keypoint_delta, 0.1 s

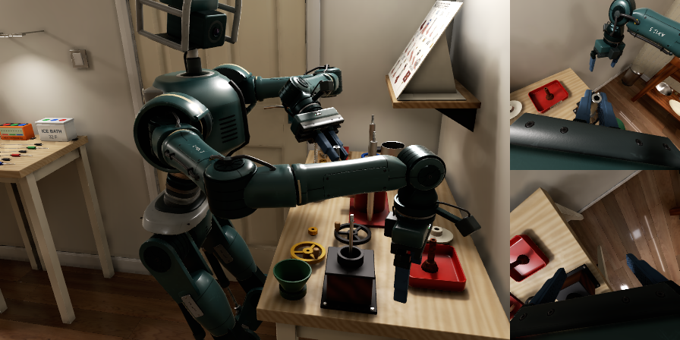R 249 470 601, 0 100 0, -52 0 -85, 110. L 165 326 841, 39 53 -75, -89 1 -45, 14. Base. Camera 633, -2 38 92, 100 6 0

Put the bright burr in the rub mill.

R500500500 L487511450513500505488500493 B500500500
